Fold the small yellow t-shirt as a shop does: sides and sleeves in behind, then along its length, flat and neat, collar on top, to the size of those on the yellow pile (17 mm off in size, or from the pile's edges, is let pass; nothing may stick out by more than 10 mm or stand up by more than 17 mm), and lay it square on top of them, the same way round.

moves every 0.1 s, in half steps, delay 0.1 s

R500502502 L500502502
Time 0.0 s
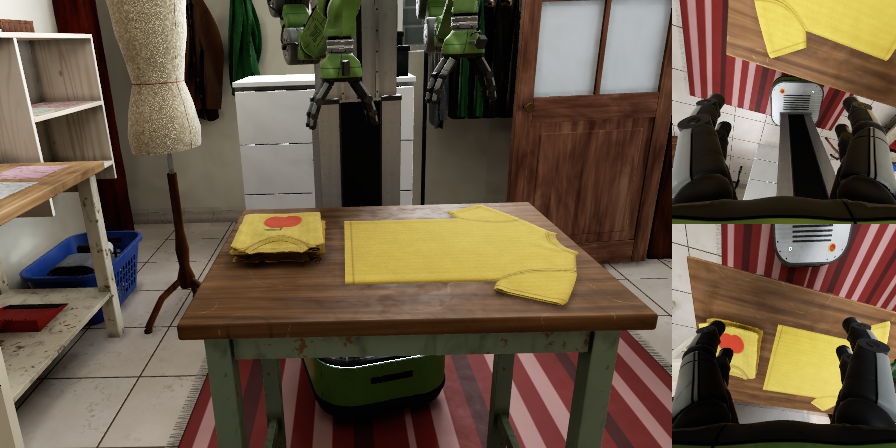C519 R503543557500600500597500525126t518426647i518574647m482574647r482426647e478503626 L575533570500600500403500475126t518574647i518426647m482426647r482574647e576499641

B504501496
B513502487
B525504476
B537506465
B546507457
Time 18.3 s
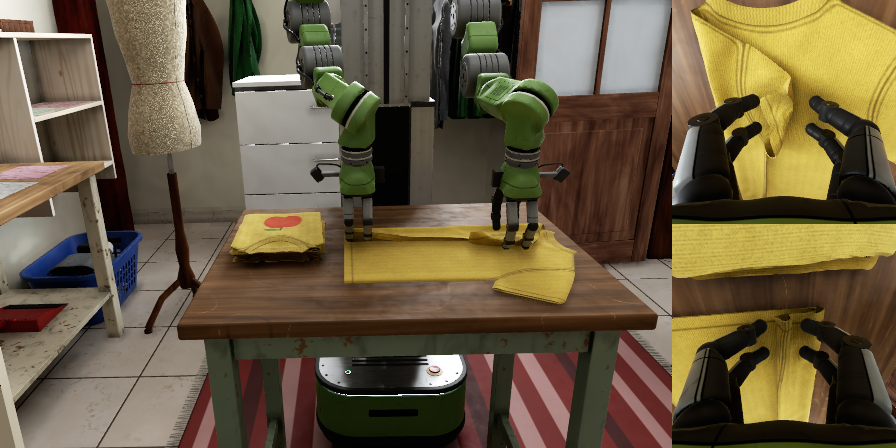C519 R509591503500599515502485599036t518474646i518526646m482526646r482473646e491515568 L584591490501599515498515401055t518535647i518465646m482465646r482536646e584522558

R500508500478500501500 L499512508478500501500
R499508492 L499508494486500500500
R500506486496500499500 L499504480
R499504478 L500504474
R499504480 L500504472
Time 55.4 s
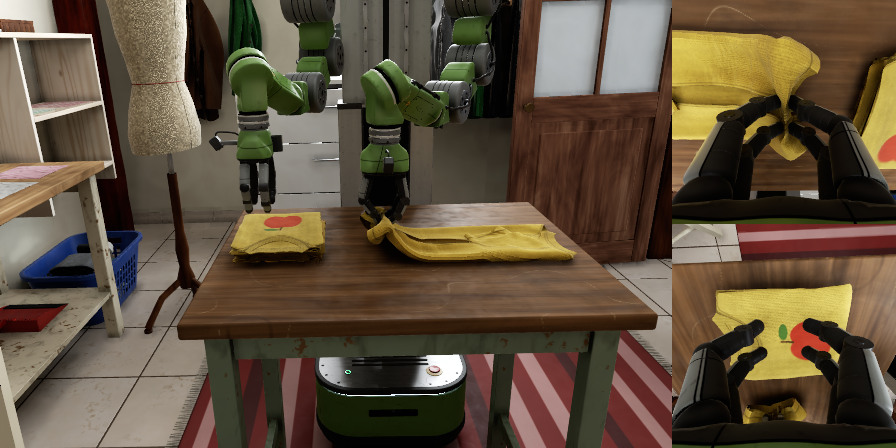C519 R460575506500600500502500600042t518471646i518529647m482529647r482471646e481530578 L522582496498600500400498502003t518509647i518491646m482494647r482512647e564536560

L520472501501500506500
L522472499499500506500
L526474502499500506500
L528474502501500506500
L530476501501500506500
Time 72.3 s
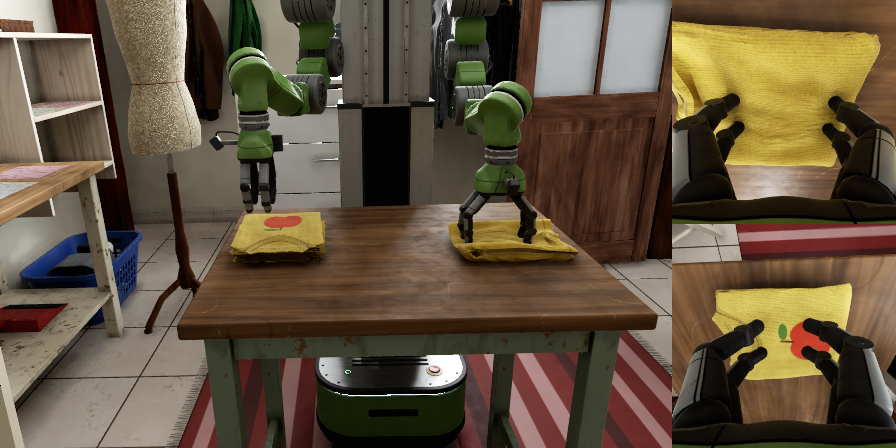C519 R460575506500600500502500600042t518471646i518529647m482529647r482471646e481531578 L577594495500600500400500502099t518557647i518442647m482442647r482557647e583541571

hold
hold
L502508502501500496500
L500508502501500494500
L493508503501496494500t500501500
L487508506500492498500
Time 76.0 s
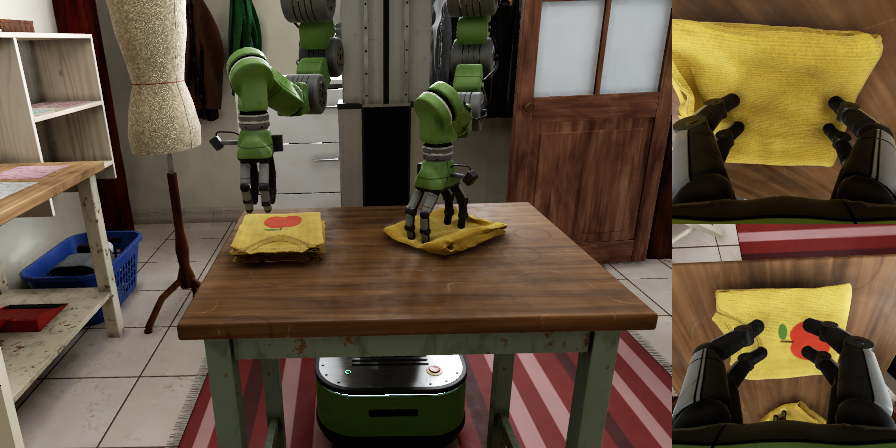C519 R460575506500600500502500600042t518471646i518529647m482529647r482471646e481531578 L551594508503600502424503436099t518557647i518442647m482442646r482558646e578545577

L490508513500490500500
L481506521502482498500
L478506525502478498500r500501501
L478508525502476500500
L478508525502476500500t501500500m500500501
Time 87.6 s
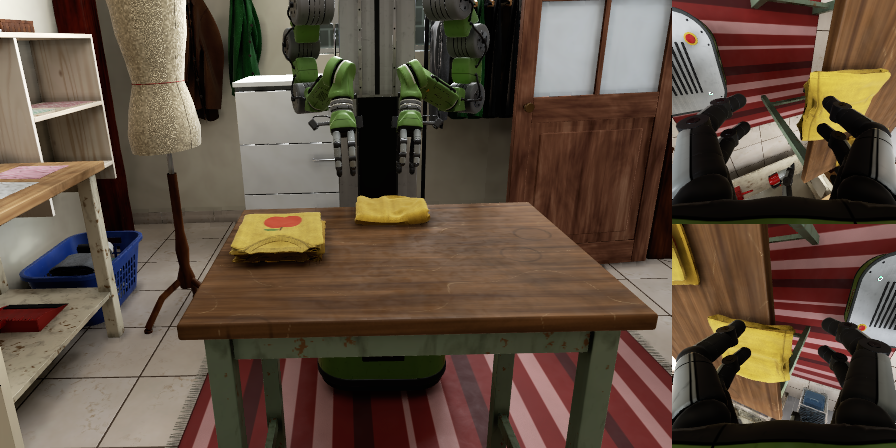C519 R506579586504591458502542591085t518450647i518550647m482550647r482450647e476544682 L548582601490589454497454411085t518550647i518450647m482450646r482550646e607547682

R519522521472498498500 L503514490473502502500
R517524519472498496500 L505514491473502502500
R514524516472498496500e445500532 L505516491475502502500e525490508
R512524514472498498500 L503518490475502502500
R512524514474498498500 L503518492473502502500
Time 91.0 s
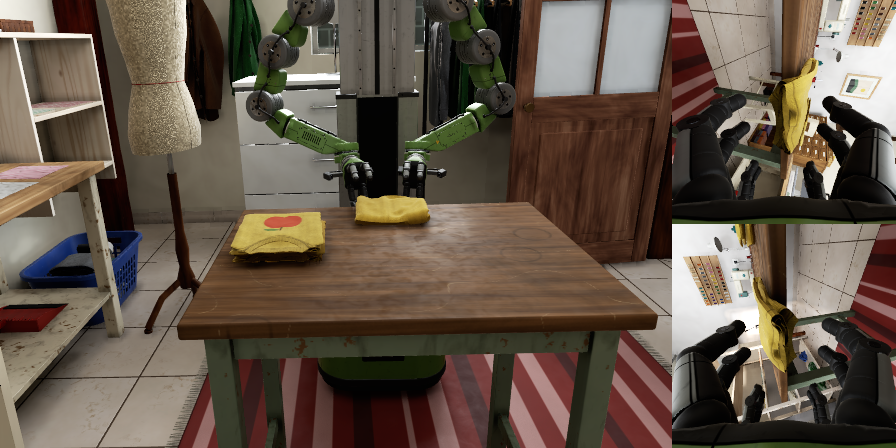C519 R516599593515525404501597526085t518450647i518550647m482550647r482450647e443548676 L550599592480526405499403474085t518550647i518450647m482450646r482550646e626548673

R500548500e498540500 L500548500e502542498
R500556500e498544500 L500554500e500546500
R498556500e498544500 L500556500e500544500
R500550500e498542502 L498550500e502542500
R500536500e493538503 L500536500e506538501
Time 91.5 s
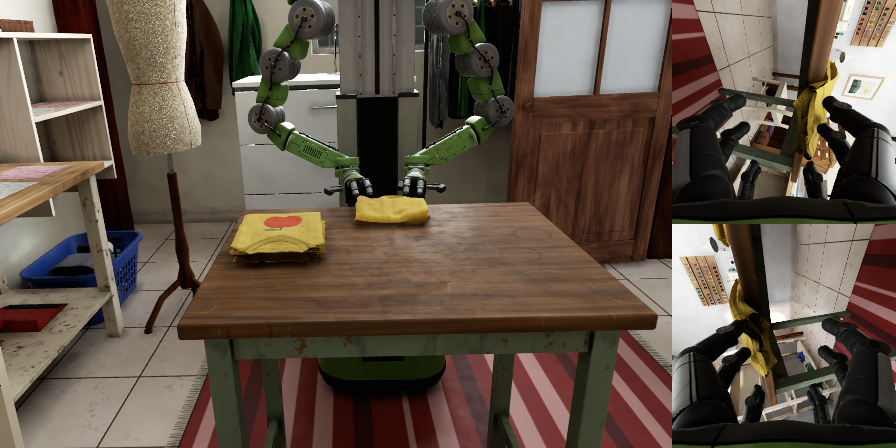C519 R516612593515525404501597526085t518450647i518550647m482550647r482450647e444561675 L550613592480526405500403474085t518550647i518450647m482450646r482550646e625561672

R500520500e491526503 L500520500e510526503
hold
hold
hold
hold
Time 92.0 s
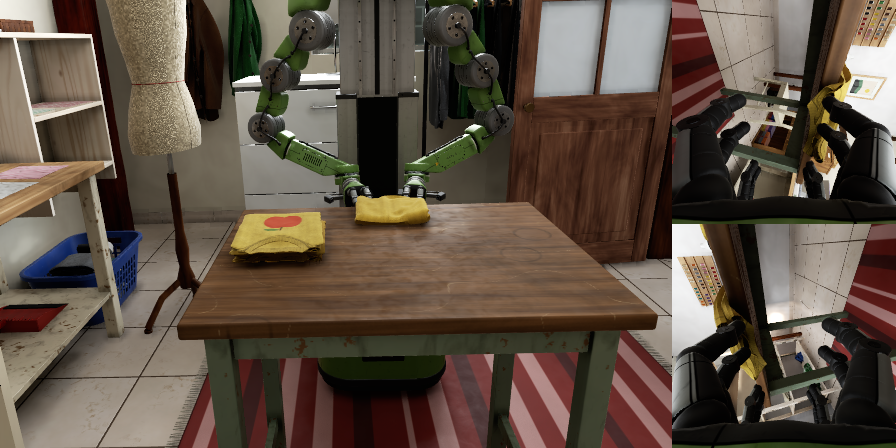C519 R516615593515525404501597526085t518450647i518550647m482550647r482450647e443564676 L550616592480526405500403474085t518550647i518450647m482450646r482550646e626564672

R500498500494500499500 L500498500494500499500
R500492500490500500500t500495500i500505500m500505500r500495500 L500492500488500500500t500505500i500495500m500495500r500505500
R500488500486500502500 L500490500484500500500
R502488500482500501500 L498488500482500499500
R502488500480500499500 L496486499482500501500m500498500
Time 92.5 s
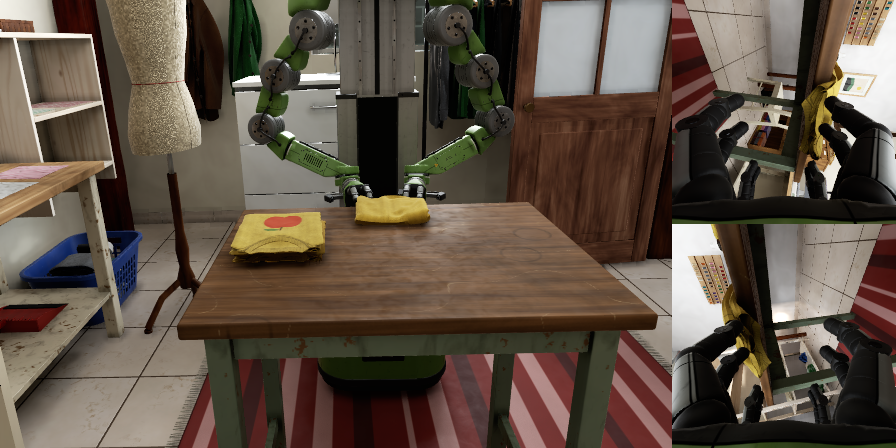C519 R516613593515519403500598519092t518446647i518554647m482554647r482446647e443565674 L550614592480519404499402481092t518554647i518446647m482447647r482554647e626565670

R502486500480500499500 L498484500480500501500
R502486500478500501500 L498484500478500501500
R502486498476500500500 L498486500476500500500
R502486498476500500500 L498488500474500500500
R502486498476500500500 L498486498474498500500
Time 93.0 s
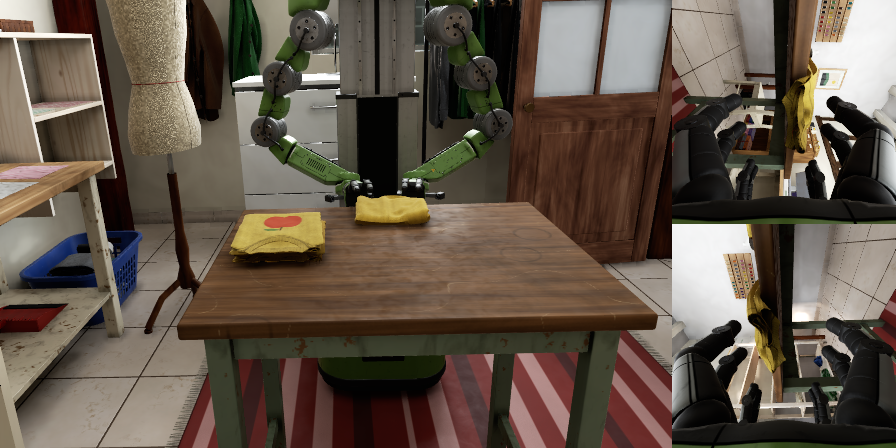C519 R517608593515497401500600497094t518445647i518555647m482555647r482445647e447568671 L549608592480497402500400503094t518555647i518445647m482445647r482555647e622567668

R502488498474500500500 L498488498474498500500
R503492496472500500500 L496490497474500500500
R505494497472500500500 L496494497474500500500
R505496497474502500500 L498496498474500500500
R503498496478502501500 L497498495476500500500
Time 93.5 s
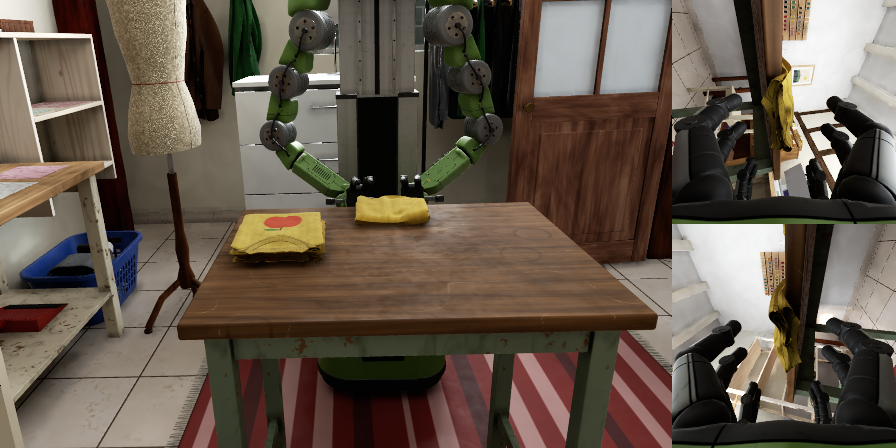C519 R518604592515475404499597474094t518445647i518555647m482555647r482445647e454571672 L548604592480475405500403526094t518555647i518445647m482445647r482555647e615571669

R503500494482500499500 L495500495480500501500
R503502490488500500500 L495502491488500500500
R504502486492500501500 L496502485492500499500
R505500481494500499500 L497500481494500499500
R503502478494500499500 L497500479494500501500
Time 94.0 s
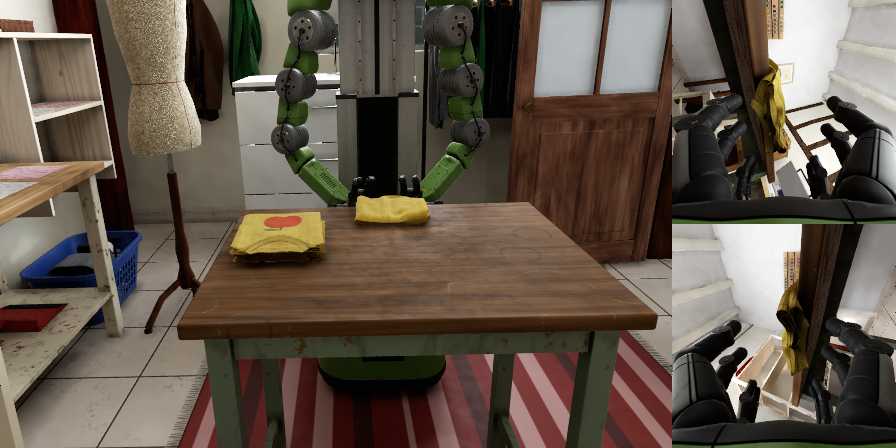C519 R519603590515460409499592460094t518445647i518555647m482555647r482445647e463574673 L547603590480460411501409541094t518555647i518445647m482445647r482555647e606574671

R504502476494500501500 L495502477
R504504476496500501500 L496504475496500499500
R504502476496500499500 L496502475494500499500
R502502476496500499500 L497502477
R503504478 L497504479498500500500
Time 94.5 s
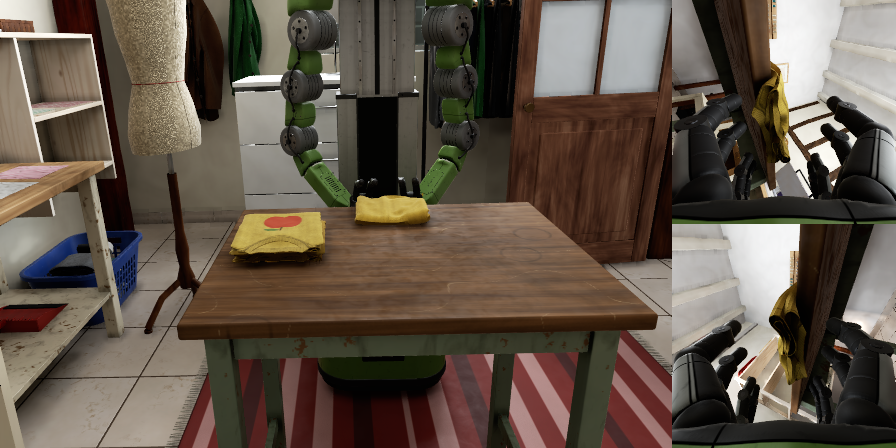C519 R519602583515455412499589455094t518445647i518555647m482555647r482445647e471576673 L546602583480455413501411546094t518555647i518445647m482445647r482555647e597576671

R502504484498500502500 L498504484498500500500
R502502490 L500504490498500500500
hold
hold
R500504502
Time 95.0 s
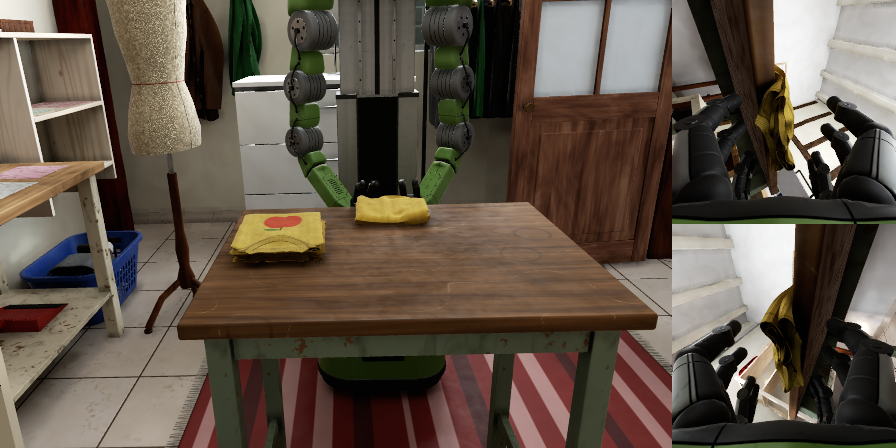C519 R520602580515454412498589454094t518445647i518555647m482555647r482445647e473576672 L546602580480454414501412547094t518555647i518445647m482445647r482555647e595576670

hold
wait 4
R500502500t500510500i500495500m500495500r500506500 L498500500t500493500i500506500m500506500r500494500
R500500498t500515500i500489500m500489500r500511500 L498498498t500487500i500511500m500511500r500489500
R501498496i500488500m500488500r500512500 L501498496i500512500m500512500r500488500
R500498498t500506500i500488500m500488500r500512500 L501498496t500493500i500512500m500512500r500488500
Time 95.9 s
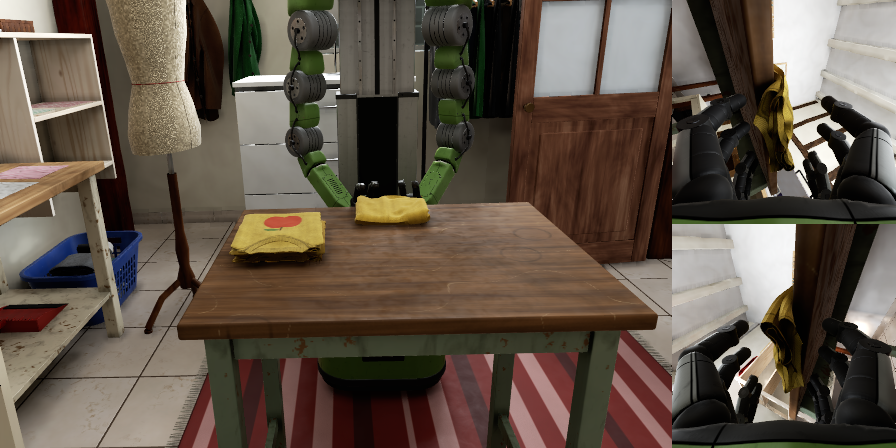C519 R520602580515454412498589454076t518456647i518548647m482548647r482452647e473576672 L546602579480454414501412547078t518546647i518452647m482452647r482548647e595576671

R498498498i500488500m500488500r500512500 L500498498t500497500i500512500m500512500r500488500
R498498498t500501500i500488500m500488500r500512500 L498496498t500497500i500512500m500512500r500488500
R500496498t500504500i500488500m500488500r500512500 L498496498t500495500i500512500m500512500r500488500
R501496496t500510500i500488500m500488500r500512500 L500498498t500491500i500512500m500512500r500488500
R501498496t500512500i500495500m500495500r500505500 L500498498t500488500i500505500m500505500r500495500
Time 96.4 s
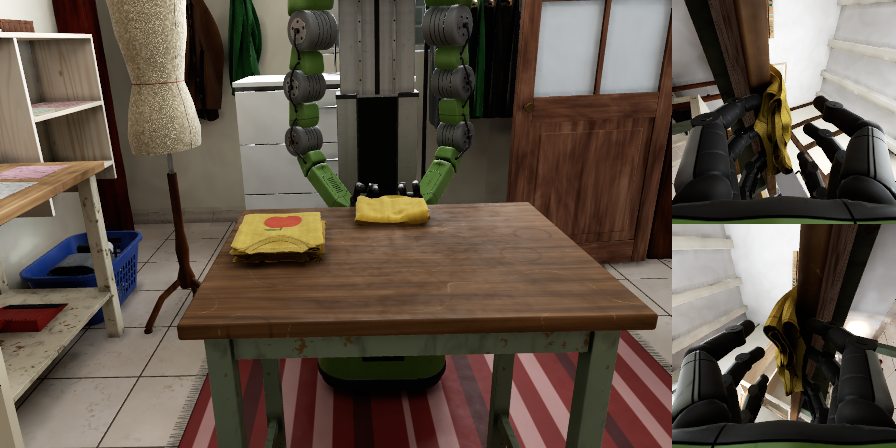C519 R520600579515454412498589454054t518461647i518531647m482531647r482469647e473576673 L546600578480454414501412547054t518539647i518469647m482469647r482531647e595576671

R500498498t500512500i500495500m500495500r500505500 L500496498t500488500i500505500m500505500r500495500
R500496498t500503499i500493498m500493498r500507498 L500496498t500497499i500506499m500506499r500494499
R500496498t500512496i500477493m500477493r500523493 L500498498t500488496i500522493m500522493r500478493
R500498498t500501500i500499500m500499500r500501500 L500498498t500498500i500501500m500501500r500499500
R500498498t500511498i500489497m500489497r500510497 L501498496t500488497i500512496m500511496r500489496
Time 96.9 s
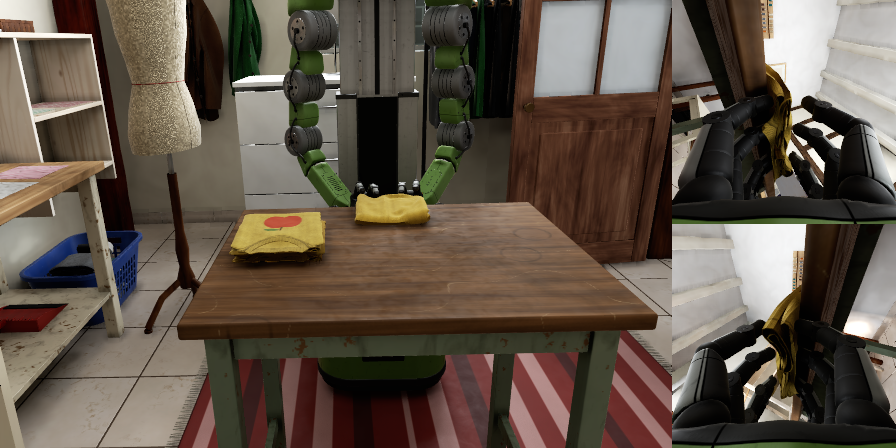C519 R520599578515454412498589454019t518478645i518513643m482513643r482487643e473576674 L546599578480454414501412547020t518522645i518487643m482486643r482513643e596576672

R500498498t500498502i500511503m500511503r500489503 L501498496t500502502i500489503m500490503r500511503
R500498498r500492502 L498496498i500492502m500492502r500508502
R500496498 L498496498
R500496498 L500496498
R501496496 L500496498
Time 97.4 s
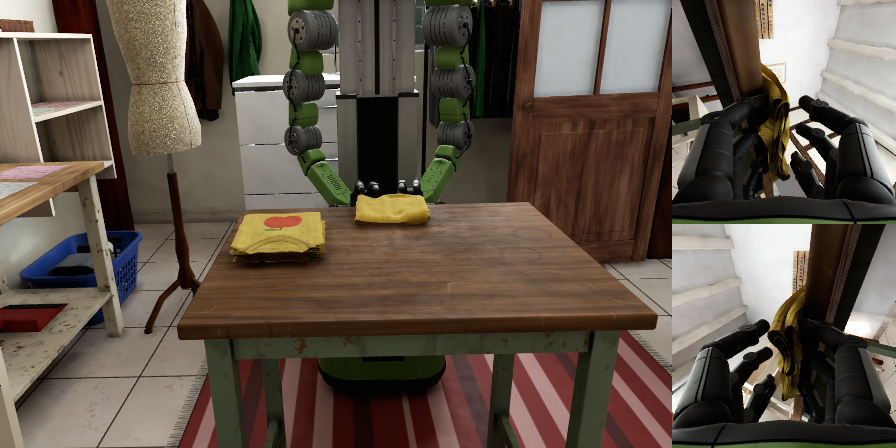C519 R520597577515454412498589454030t518477646i518523646m482523646r482477646e472576674 L546597577480454414501412547031t518524647i518477646m482477646r482523646e596576673

R501496496 L498498498
R500498498 L498498498
R500498498 L500496498
hold
hold
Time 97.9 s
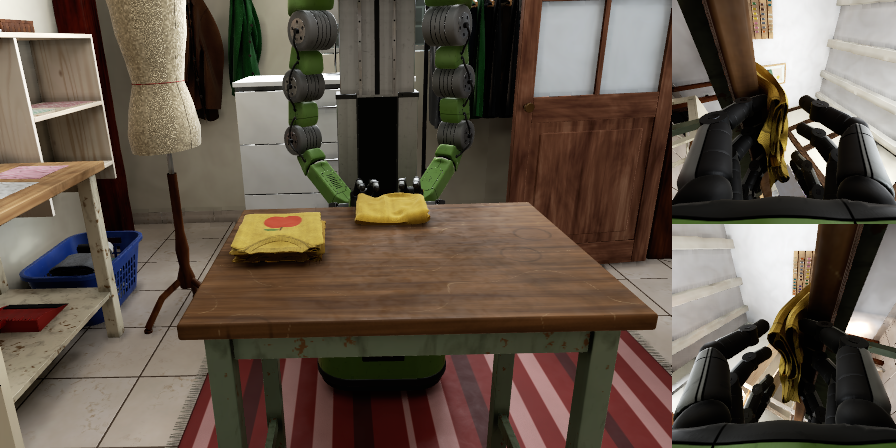C519 R520596576515454412498589454031t518477646i518524646m482524646r482477646e472575675 L546596576480454414501412547032t518524647i518476646m482476646r482524646e596575673

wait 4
R500502498502500498500t500504500i500496500m500496500r500504500 L500504498504500501500t500495500i500504500m500504500r500496500
R501502496506500499500t500505500 L499504496506500501500
R499504496508500499500t500505500i500496500m500496500r500504500 L499504494508500501500t500495500i500505500m500504500r500496500
R499506496510500500500t500505500i500496500m500496500r500504500 L499504494508500499500t500495500i500505500m500504500r500496500
R501504496510500502500t500505500i500496500m500496500r500504500 L501506496510500500500t500495500i500504500m500504500r500496500
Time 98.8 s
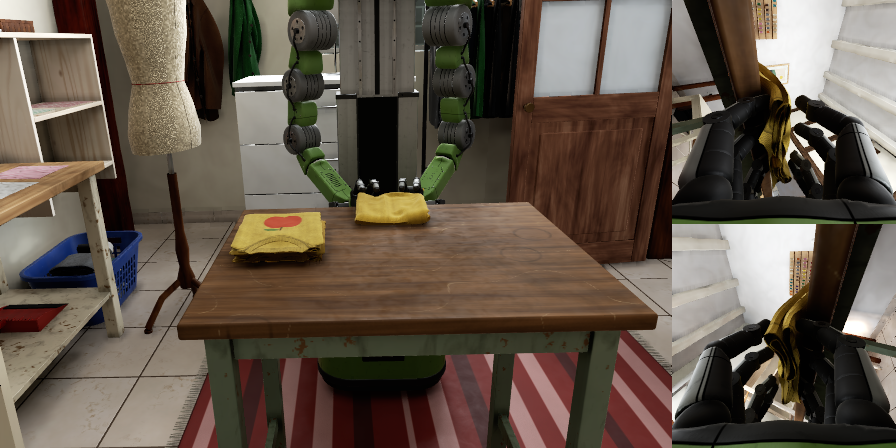C519 R519596576515459410499591458022t518482646i518520646m482520646r482480646e471575676 L546596575480458411501410543022t518518647i518481646m482480646r482520646e598575675

R501504496508500501500t500505500i500496500m500496500r500504500 L500506498508500499500t500495500i500505500m500504500r500496500
R501506496t500505500i500496500m500496500r500504500 L500506498506500501500t500495500i500504500m500504500r500496500
R501506496502500500500t500505500i500496500m500496500r500504500 Lt500495500i500505500m500504500r500496500
R500508498t500505500i500496500m500496500r500504500 L500506498t500495500i500505500m500504500r500496500
Rt500505500i500496500m500496500r500504500 L500508498t500495500i500505500m500505500r500496500
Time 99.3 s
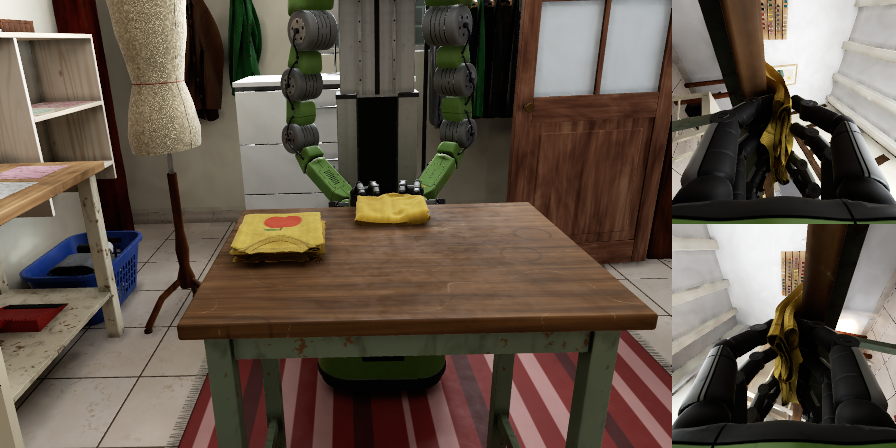C519 R520597574515463408499593462010t518489647i518515646m482515646r482485646e470574677 L546597574480463409501407538010t518511647i518486647m482485646r482515646e599574676

R500504500t500505500i500495500m500496500r500504500 Lt500495500i500505500m500505500r500496500
Rt500506500i500495500m500496500r500505500 Lt500494499i500506500m500505500r500496500
Rt500506499i500494499m500495500r500505500 Lt500498499i500501499m500505500r500495500
Rt500502499i500498499m500495500r500505500 Lm500506500r500495500
Rm500494500r500506500 Lm500507500r500494500
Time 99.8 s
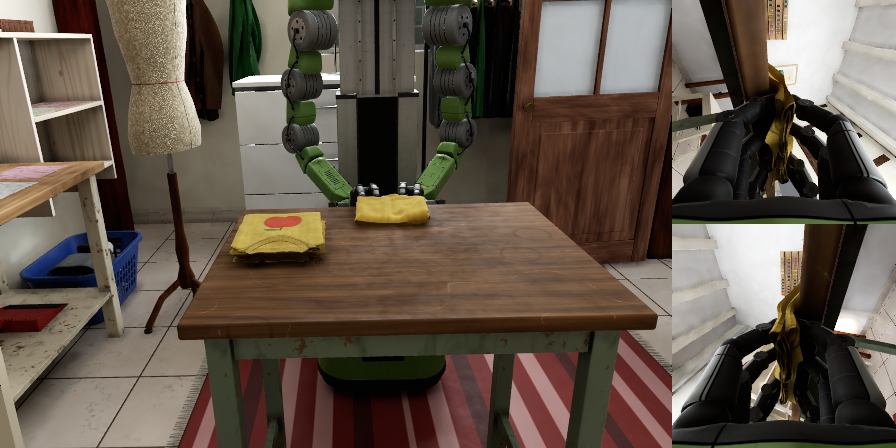C519 R520597575515463408499593463005t518492648i518514648m482511647r482490647e470574677 L546598574480463409501407538005t518509648i518488648m482490647r482511647e598575675

Rm500493499r500507499 Lm500508499r500493499
Rm500492499r500509499 Lm500509498r500491499
Rt500508497i500491497m500489495r500512495 Lt500492497i500508497m500513494r500488495
Rt500517491i500477489m500475486r500525486 Lt500483492i500522490m500526486r500474486
Rt500518491i500476489m500473485r500527485 Lt500482492i500523489m500528485r500473485
Rm500474486r500526486 Lt500484492m500527485r500474486
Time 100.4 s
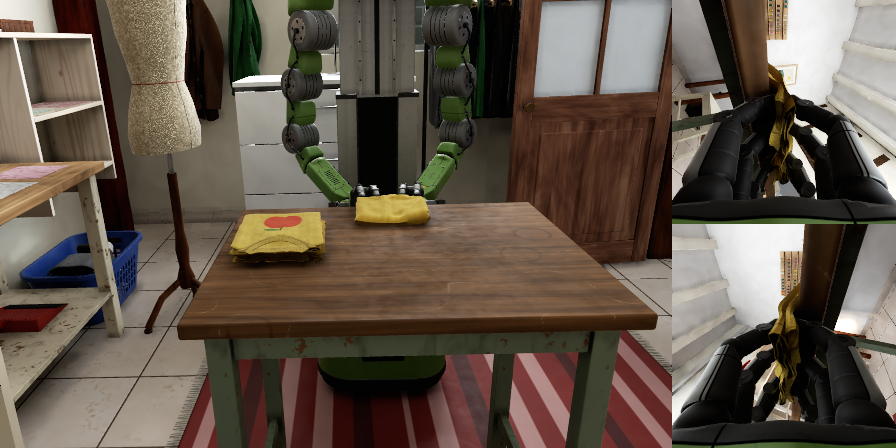C519 R520597574515463408499593463004t518493647i518513647m482510648r482492648e470574677 L546598574480463409501407538004t519508647i518488647m482491649r482509649e598575675

hold
Rt500516492
hold
R500500500504500499500 L500498498504500499500
R500498500510500500500 L500494500510500500500
R500494500514500500500 L500492500514500500500t500482491i500526487m500530483r500471483
R498492500516500500500i500476489r500526486 L500494500516500498500t500481490i500527486m500531482r500470482
R500492502518500501500t500517491i500475488m500473485r500527485 L500492502516500498500t500484492i500522489m500526485r500475486
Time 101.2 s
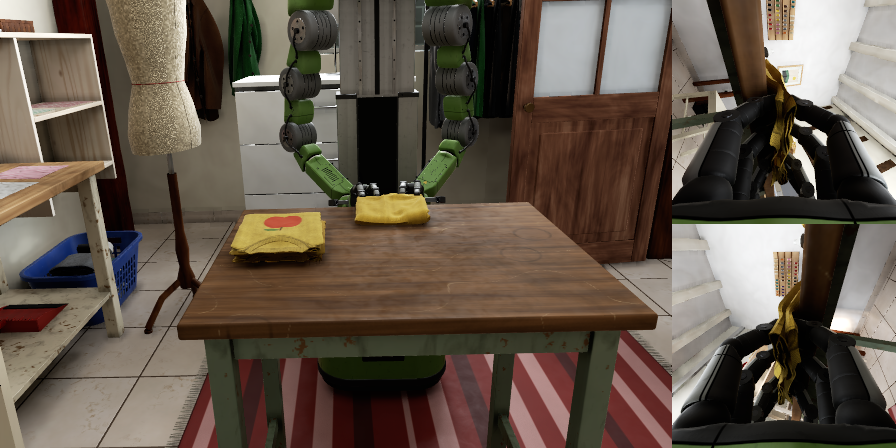C519 R520596574515469406499595469004t518493647i518513647m482510648r482492648e467573679 L546596574480469407501405532004t519508647i518488647m482492649r482509648e601573678

R500490502518500499500t500518491m500472485 L500490502518500501500
R500490500518500499500i500474487m500471484r500528484 L500488500520500501500
R500488500520500501500t500519490i500473486m500470483r500529483 L500488500520500499500
R500488500520500501500i500472486r500530483 L500488500520500499500
R500486500522500499500t500520489i500471485m500469482r500530482 L500486500522500499500m500527486
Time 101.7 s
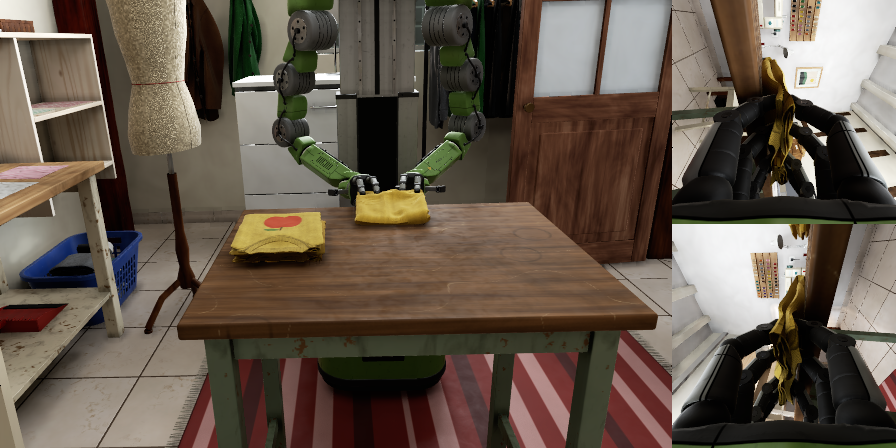C519 R520593574515488402499599488004t518494647i518514647m482510648r482492648e460569684 L546593574480488403500401513003t519507647i518488647m482491648r482509648e609569683

R498486498522500499500i500470484m500468481r500531481 L500484500522500499500
R498484498522500499500i500469483m500467480r500532480 L500484498522500499500
R498484498522500499500t500521488i500468483m500466480 L500484498522500499500
R500482500524500500500i500468482m500466479r500533479 L502484498522500501500
R500482498524500500500t500522487i500467481m500465478r500534478 L502482498524500502500
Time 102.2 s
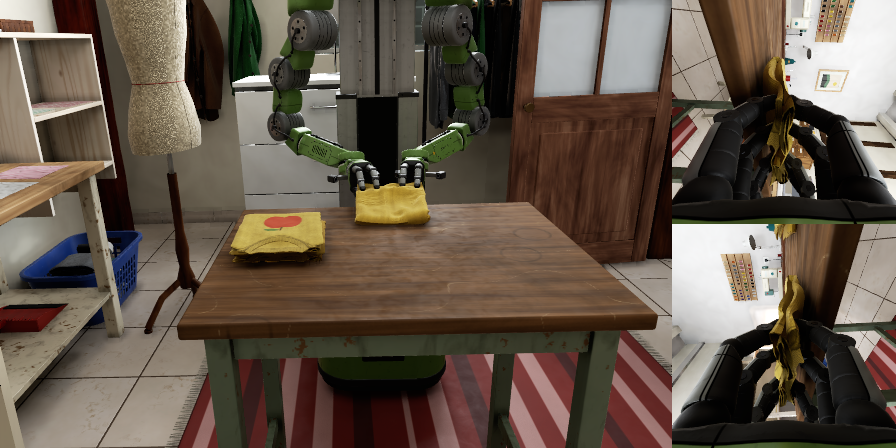C519 R519589574515507401500600507004t518494646i518514647m482510648r482492648e458565687 L545589573480506402499400494003t519507646i518488647m482491649r482509648e612566685

R500482498524500500500i500466481m500464477 L500480498524500500500
R498480498524500500500t500523487i500465480m500463477r500535477 L500480498524500500500
R499478496524500500500m500462476r500536477e511486506 L501480496524500500500e489488504
R501478496524500500500t500524486i500464478m500462475r500536476e516498500 L499478496524500500500e484494500
R501476494524500500500i500463477m500461474r500537475e519504497 L499476496524500500500i500523489
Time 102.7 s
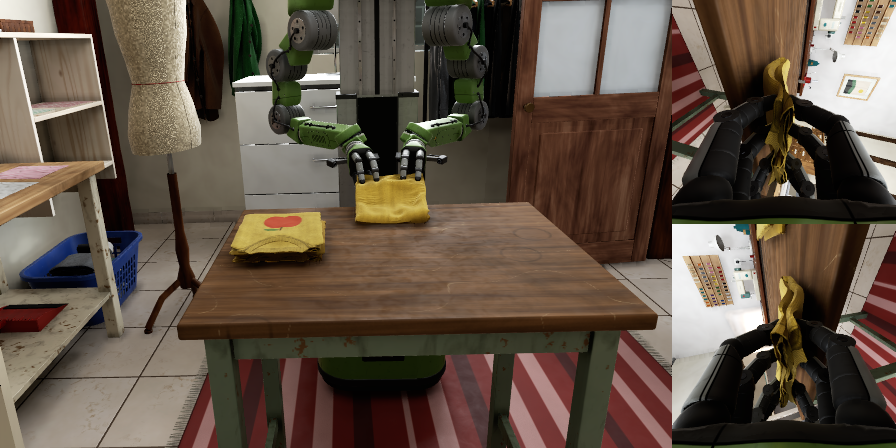C519 R519584573515529405501596529003t518495646i518514647m482510648r482493648e459560689 L546583572480528406499404472003t519507646i518488647m482491649r482508648e610562688

R501476494524500500500t500524485i500462477m500460473r500537474 L499474496524500500500
R501476494524500502500t500526484i500460475m500458471r500539472 L499476494524500500500e472504488
R501476494522500501500t500526483i500459474m500458470r500540471e531506480 L499476494522500499500e467514481
R499474492522500499500t501527482i500457471m500456467r500542469e534510477 L499474494522500499500m500528485e482510485
R499474492522500499500i500456470r500542468 L501474494522500499500
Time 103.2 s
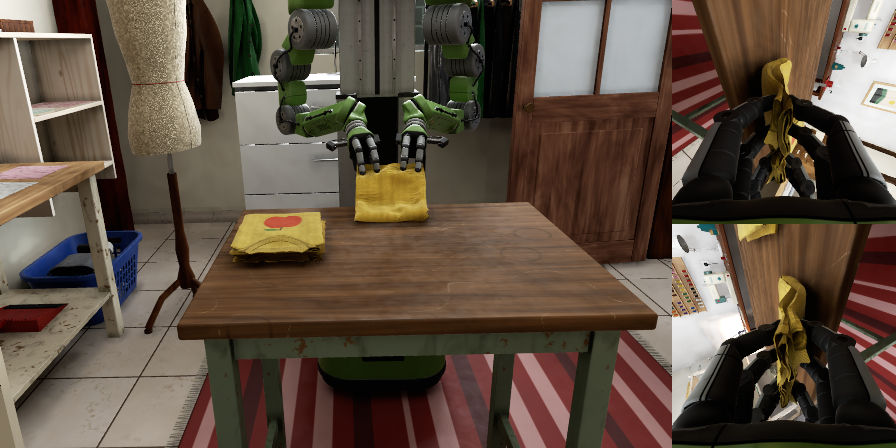C519 R520577572515548414501587549002t518496645i518514648m482510648r482493647e466561687 L545576571481548414499412452003t519507646i518488647m482491649r482508647e603562685

R501474492520500501500t501528482i500455469m500454465r500543467 L499474492522500499500
R501478492518500501500 L499478492520500499500
R499478494518500501500 L501478492518500499500
R499478494518500501500 L501480492518500499500
R499480494518500499500 L499478494516500500500
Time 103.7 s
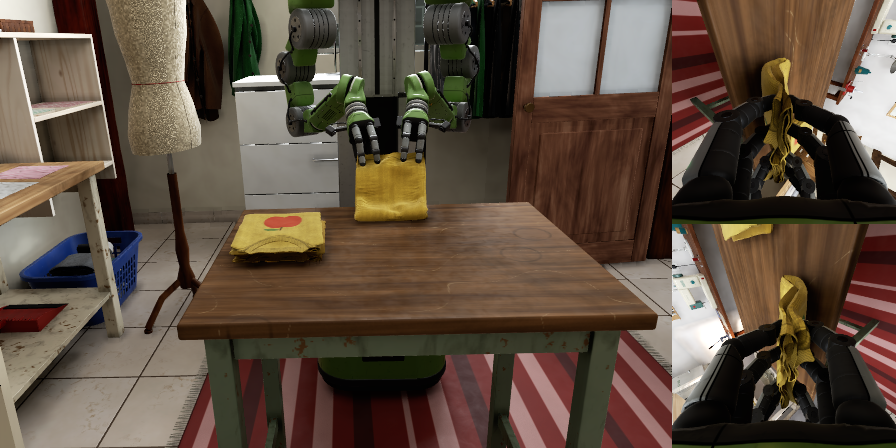C519 R519570570515563424501577564002t518497645i518515648m482510648r482493647e474561678 L545570569481563425499423436003t519507646i518488647m482490649r482508647e594562677

R499480492516500498500i500454468 L501480494516500500500
R501482494514500500500 L501482494514500498500
R501482494514500500500t500526482 L499482494514500498500
R499482494514500500500 L499482494514500500500
R497482493512500500500 L501484494514500500500t500486493
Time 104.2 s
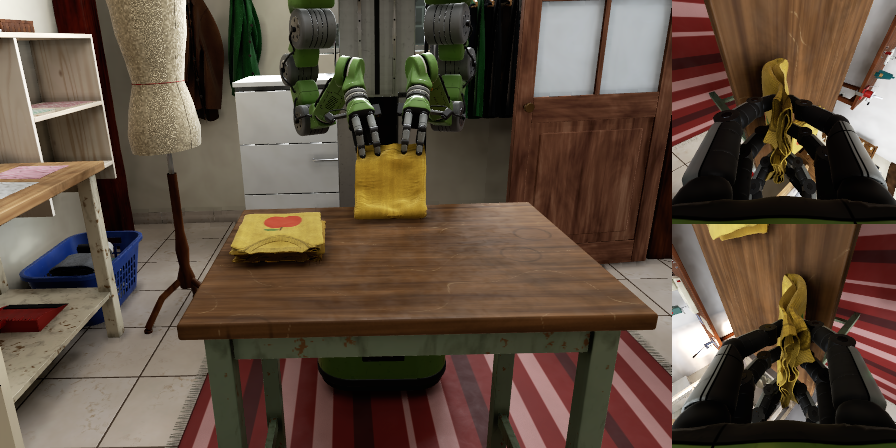C519 R520565568516574435502566575002t518498645i518516648m482510648r482493647e481559668 L545564568482574435498434425003t519506646i518488647m482490649r482508647e587559667

R499484494512500500500 L501484494512500500500
R501486494512500500500 L501484494510500500500
R501486494510500502500 L501486496510500500500
R501486496510500502500 L501488496510500500500
R499488496508502499500 L499488496508500501500
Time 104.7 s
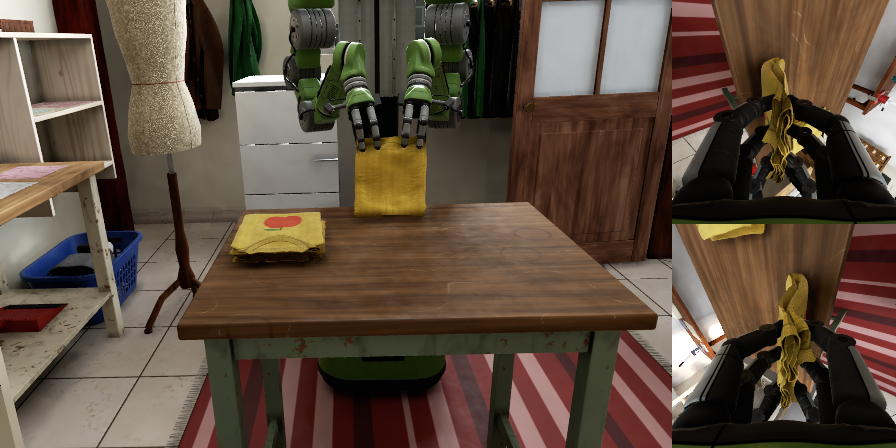C519 R520560566516581443502557582002t518498644i518516648m482510648r482494647e485555660 L545560566482581444498442418003t519506646i518488647m482490649r482508647e583555658

R499490496508502499500 L499490496508500501500
R500490498506500501500 L500490498508500499500
R500490498506500501500 L500490498506500499500
R500492498506500499500 L500492498504500501500
L500496498
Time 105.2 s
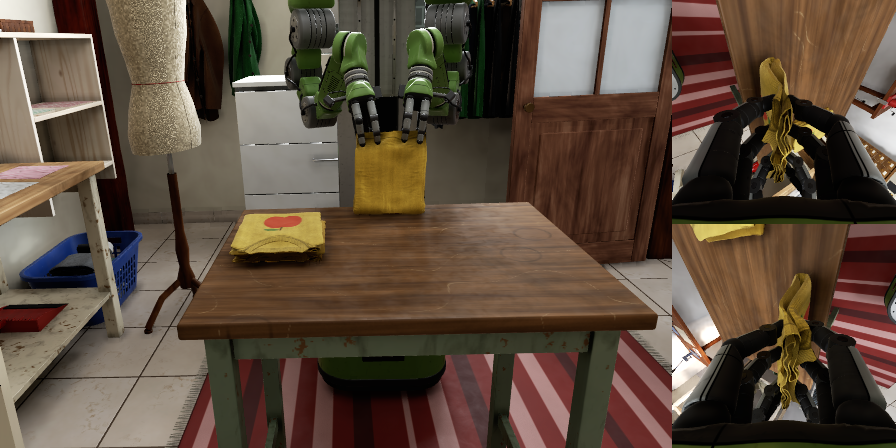C519 R519557565516585449502551586002t518498644i518516648m482510648r482494647e487551654 L545556565482585450498449414003t519506646i518488647m482490649r482508647e581552653

hold
hold
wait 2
L499502504
hold
hold
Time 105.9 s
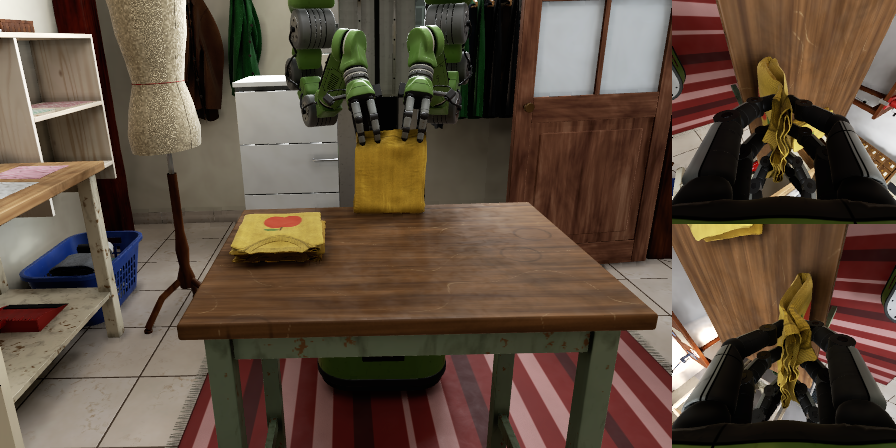C519 R519556565516585451502550587001t518498644i518516648m482510648r482494647e487550653 L545556565481585451498449414003t519506646i518488647m482491649r482508647e580551652

hold
R500500502
R500492502e501496496 L500494502e498482498
R500478502e500468498 L500478502e498466498
R500462502e502450498 L500460502e498452498
R500452502e500440498 L502450502500500500500e499442496
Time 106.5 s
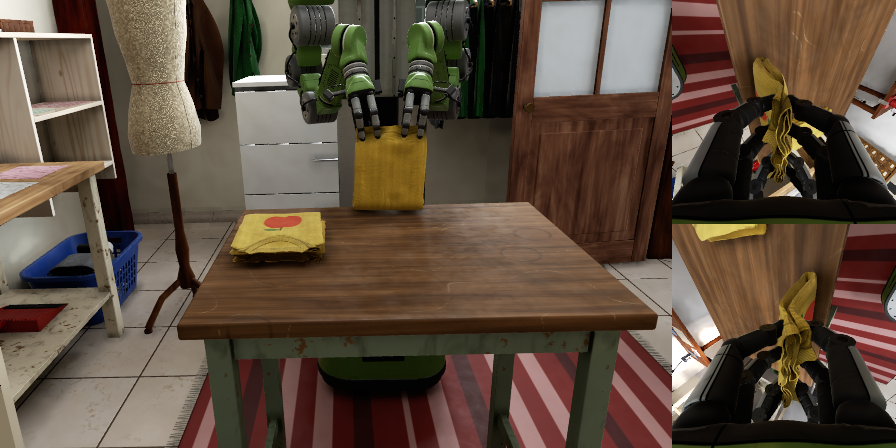C519 R519552565516585451503550587001t518498644i518516648m482510648r482494647e487548653 L545552565481585451498449414003t519506646i518488647m482491649r482508647e580548652

R500446502e503440496 L501448504e499442496
R500446502e503442494 L500446502e497442493
R500452502e503448494 L500452502e497446493
R500464502e500454498 L500464502e498454498
R500478502e500466500 L500478502e500466500
